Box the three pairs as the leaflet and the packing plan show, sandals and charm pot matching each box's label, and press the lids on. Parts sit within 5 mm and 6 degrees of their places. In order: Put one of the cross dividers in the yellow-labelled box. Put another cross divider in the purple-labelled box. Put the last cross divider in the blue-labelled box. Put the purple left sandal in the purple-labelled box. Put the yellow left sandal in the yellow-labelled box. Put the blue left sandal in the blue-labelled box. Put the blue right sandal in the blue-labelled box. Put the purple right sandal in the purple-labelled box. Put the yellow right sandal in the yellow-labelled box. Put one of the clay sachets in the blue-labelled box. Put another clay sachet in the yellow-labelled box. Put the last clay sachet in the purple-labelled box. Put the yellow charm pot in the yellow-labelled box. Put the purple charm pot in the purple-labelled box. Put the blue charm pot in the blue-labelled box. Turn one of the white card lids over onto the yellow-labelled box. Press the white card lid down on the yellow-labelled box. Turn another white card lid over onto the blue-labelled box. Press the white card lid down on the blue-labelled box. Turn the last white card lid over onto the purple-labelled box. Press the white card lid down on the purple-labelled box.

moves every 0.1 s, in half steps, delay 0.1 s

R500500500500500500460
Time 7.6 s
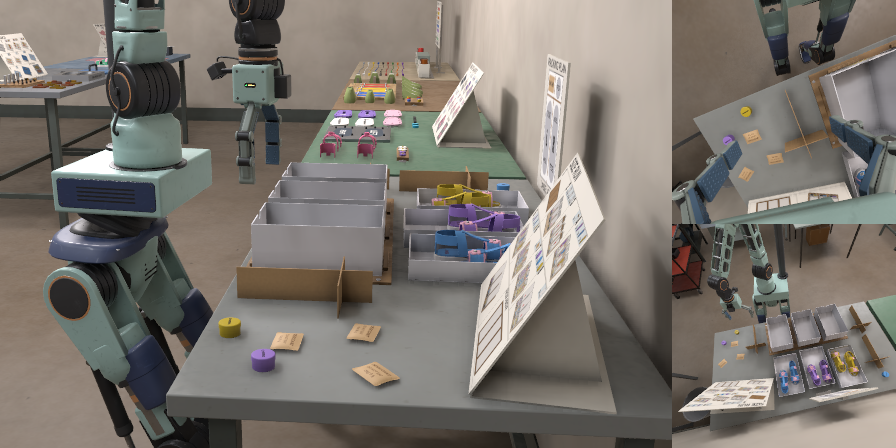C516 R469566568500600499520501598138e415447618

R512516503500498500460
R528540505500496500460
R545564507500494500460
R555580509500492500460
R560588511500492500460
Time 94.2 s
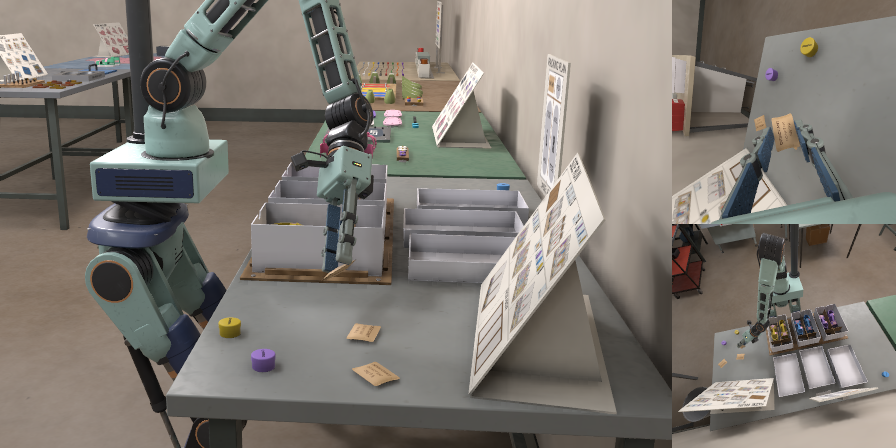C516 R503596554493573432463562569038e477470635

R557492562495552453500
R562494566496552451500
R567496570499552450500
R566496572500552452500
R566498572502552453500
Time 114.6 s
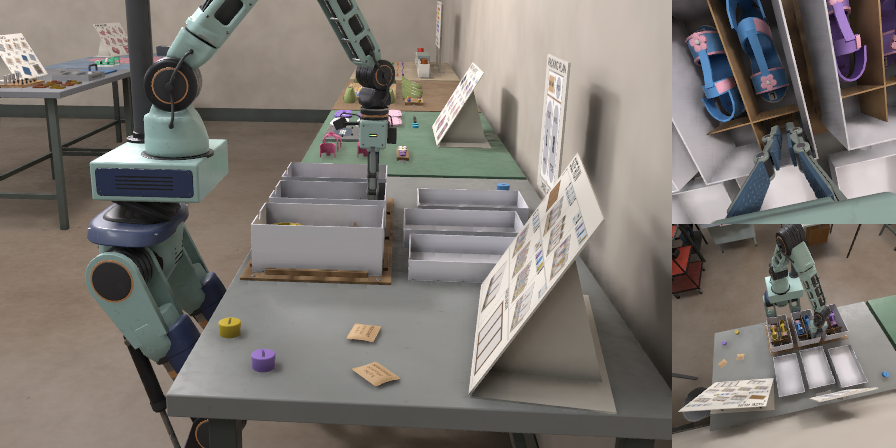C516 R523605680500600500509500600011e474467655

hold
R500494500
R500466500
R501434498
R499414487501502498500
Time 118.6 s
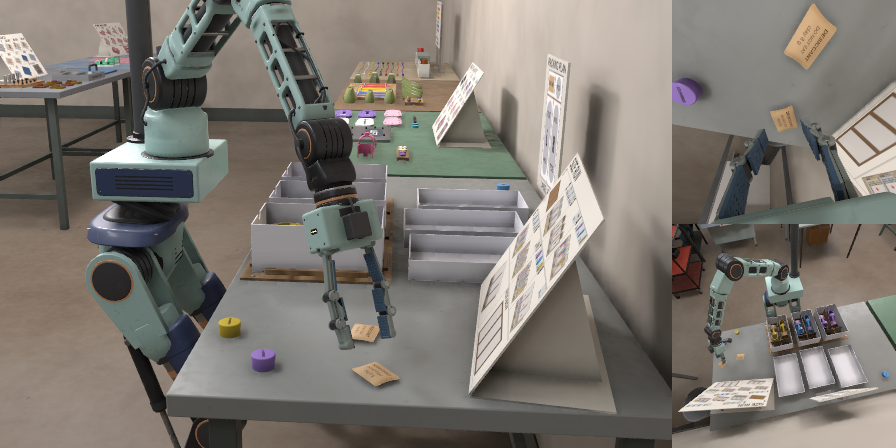C516 R512609506522591464585500553059e462488587

R508532486
R508534486
R507532488498500499500
R506520491
R501506498
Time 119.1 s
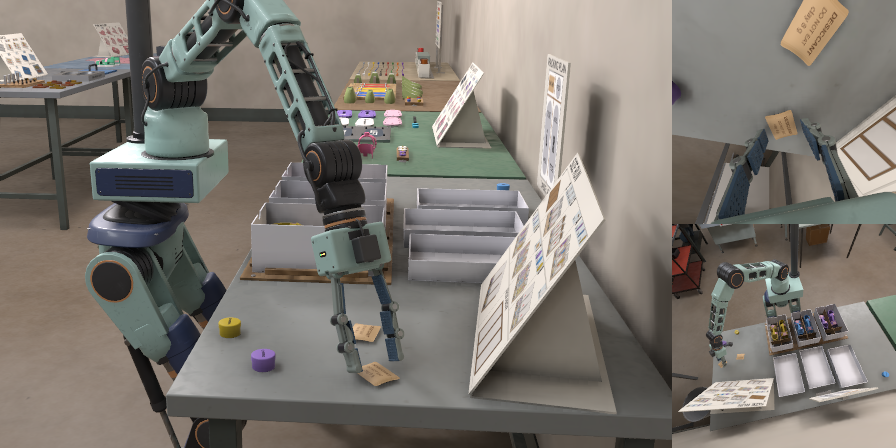C516 R514617503522591464585501553059e465495584

hold
R500498500500500500477
hold
hold
hold
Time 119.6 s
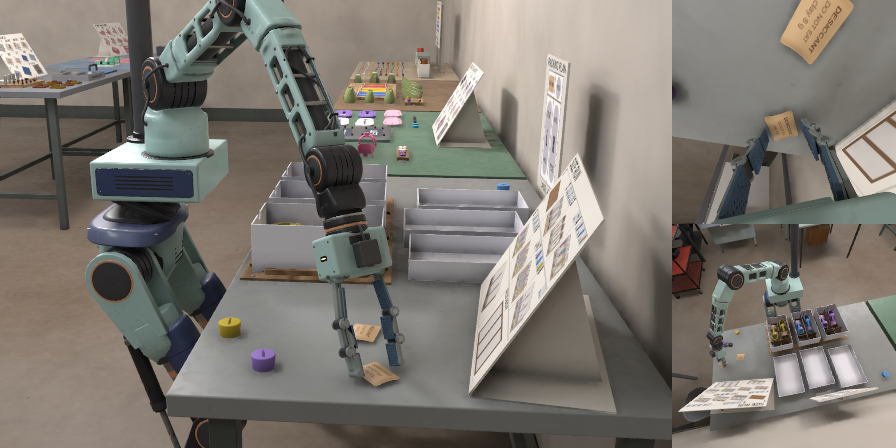C516 R515618503522591464585501553053e465495584

hold
hold
hold
hold
R499474502
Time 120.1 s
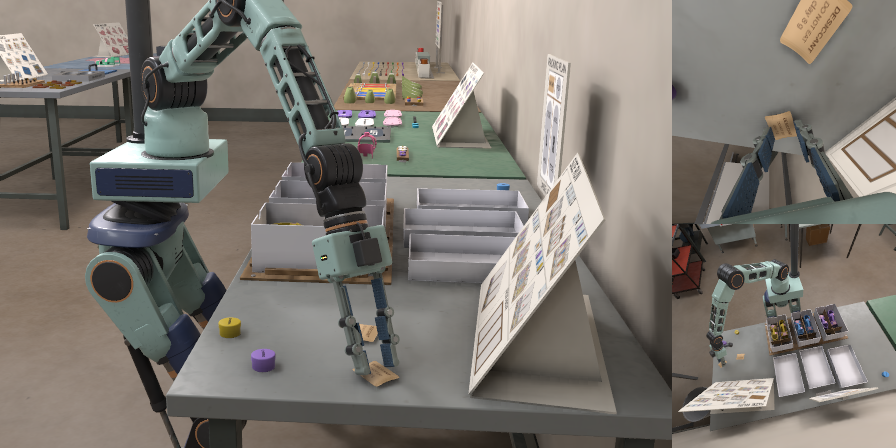C516 R515617503522591464585501553037e465495584

R503444510501496503500
R512434533502478512500
R521446560502458522500
R528460576501446530500
R529468583501442535500
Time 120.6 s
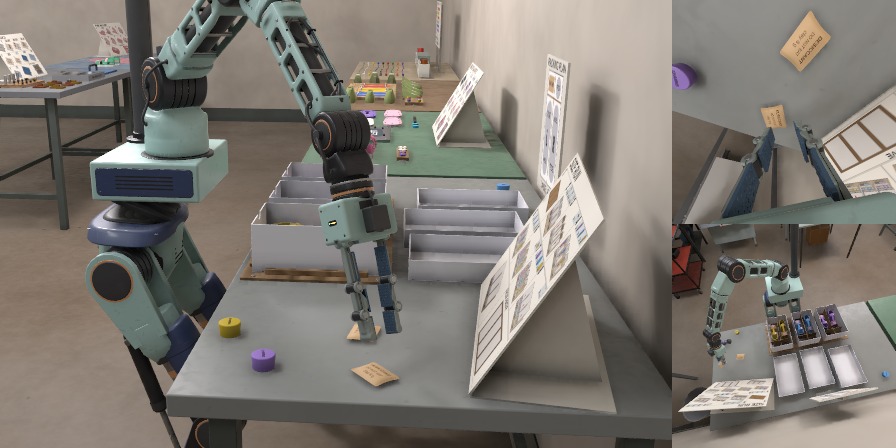C516 R517605510520593468575507566036e464486590

R528476580501442535500
R527480578499442534500
R527484582497440533500
R531484588497442535500
R533490595497442535500
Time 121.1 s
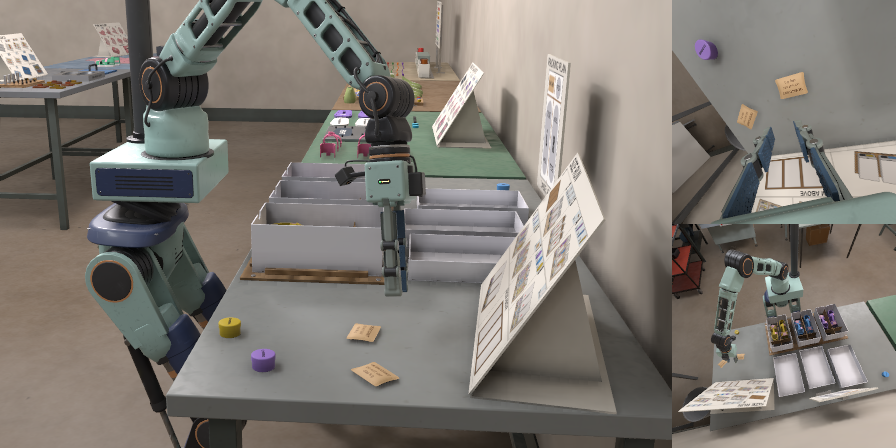C516 R525598532505596473522525594036e470480601

R536492599495442535500
R537494606493442534500
R538496608490444535500
R537500606488444534500e537506563
R536500599486446533500e532510558
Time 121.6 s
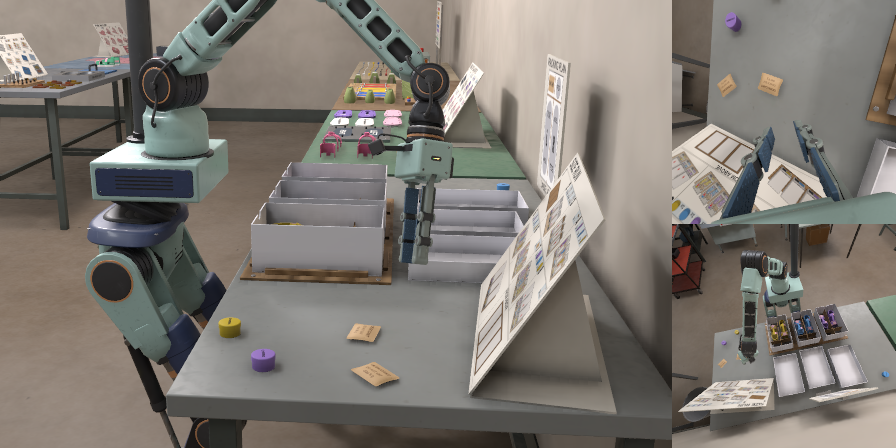C516 R535596561489593465460528587036e480479617

R536500603487448532500e535514564
R537502606489454528500
R537506606486454529500
R539510602483450532500
R535514590479448530500
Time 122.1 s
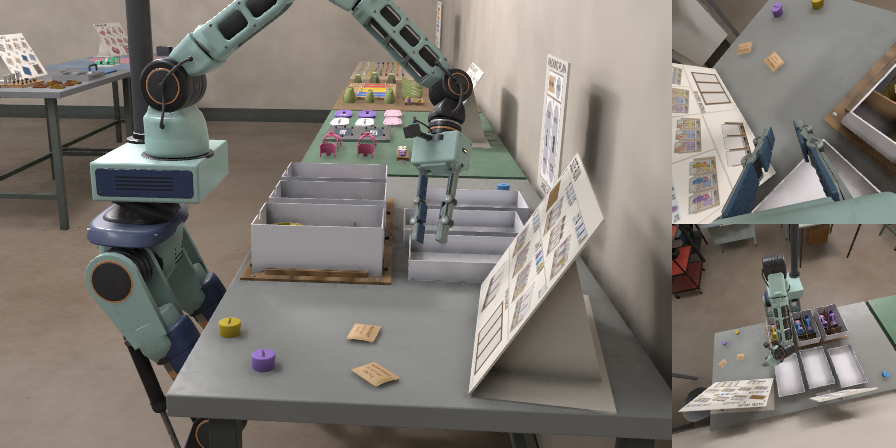C516 R545597589484583447418519554036e489483635

R525516571480450529500
R516516545481458525500
R510514523486468518500
R503508508492484510500
hold
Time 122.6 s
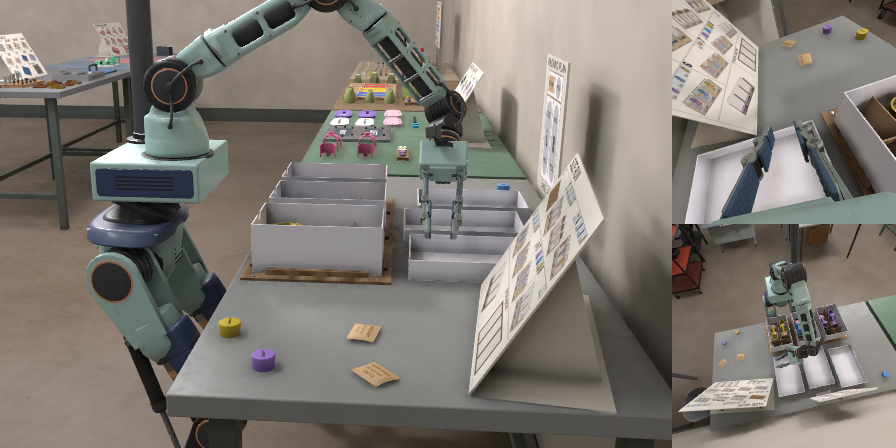C516 R552601606492568427401500511036e496491652

R500502500500500500500
hold
R499500497503502499523
R490502477508514490500
R479504451514528482500
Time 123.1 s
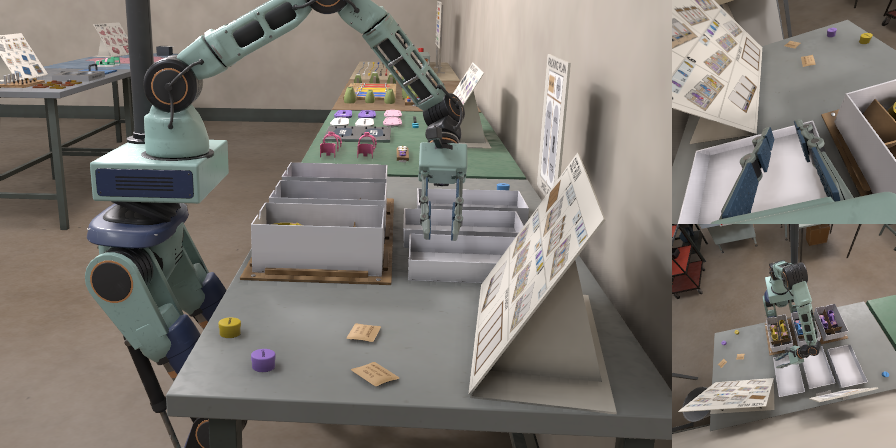C516 R552601606491569428401501512043e496491652

R470504425519542475500
R464506412523550470500
R463506410524552469500
R463506410522554468500
R463506410518556466500
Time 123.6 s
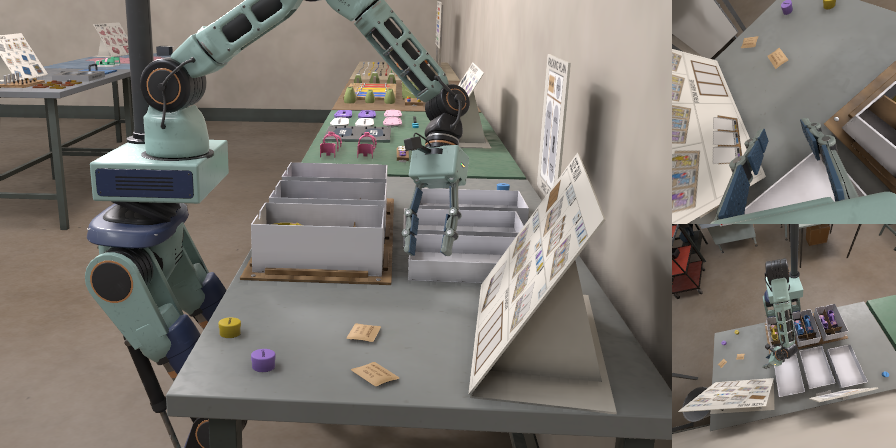C516 R543602584484584448418519555059e491485635

R463506410516558466500
R462506411514558467500
R465506415512556466500
R468504414510556465500
R466504413509556467500
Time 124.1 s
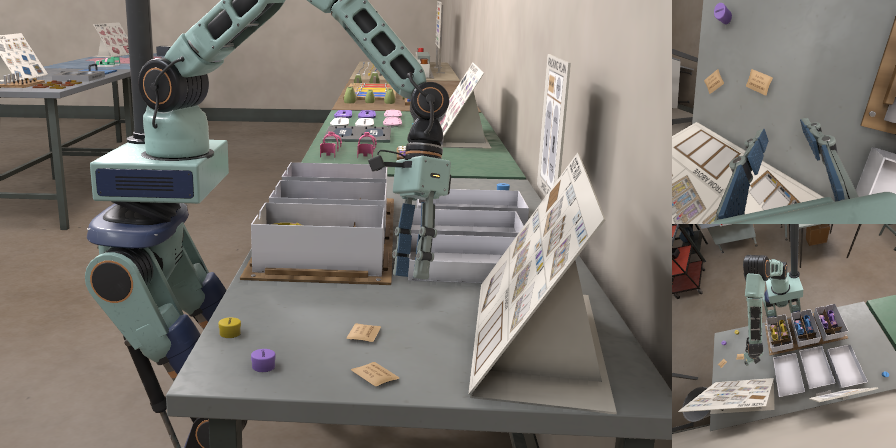C516 R533604560491594467468528590059e481482616

R464506412507558466500
R466506413507558466500
R466504413505558465500
R467506416503556467500
R467506417502556468500
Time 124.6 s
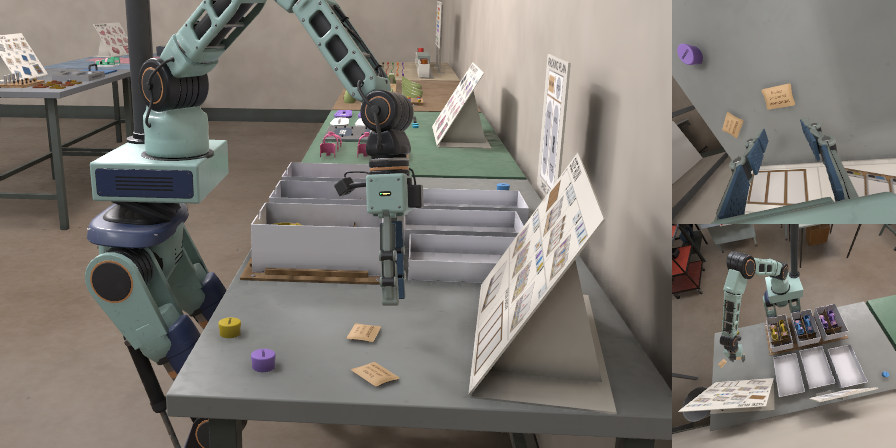C516 R523605535506597475529522593059e471482601

R466504413500558468500
R466504413498558467500
R469504421498556469500
R474504431498548473500
R481502447497538480500
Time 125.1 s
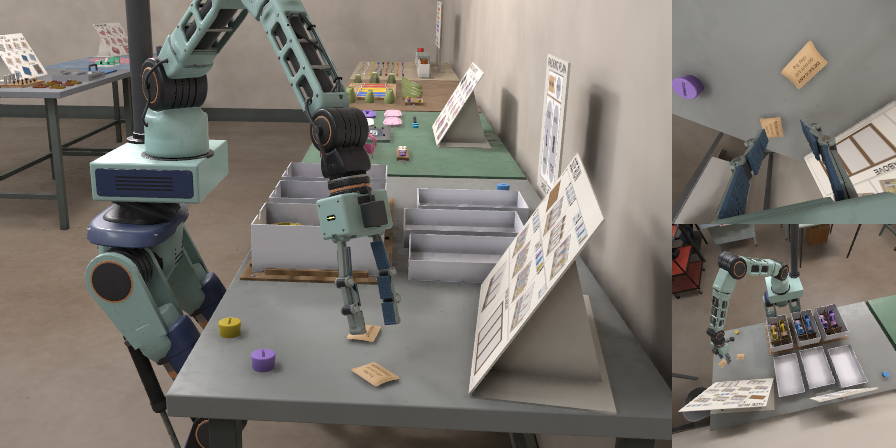C516 R514607513520592467577506563059e463484591

R488500471498520488500
R497500492
hold
hold
hold
R500516494500496500500
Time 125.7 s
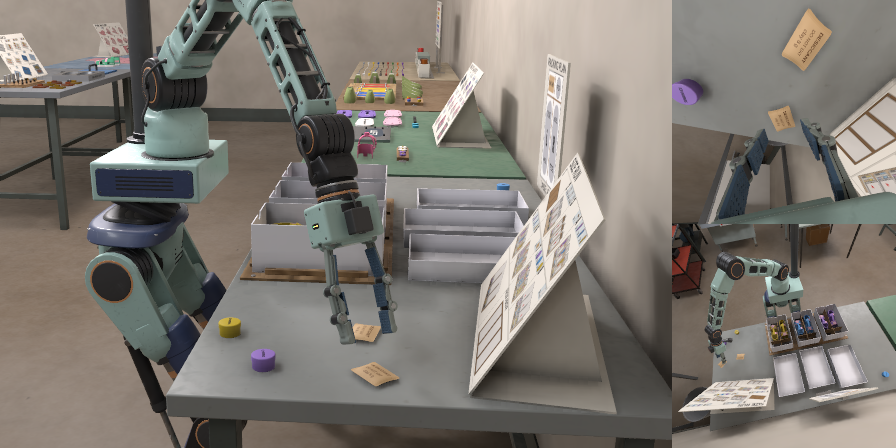C516 R512607507522591464585500553059e461486589

R503532488500494500500
R506540485
R510538487500498500500
R510536487
R507530488
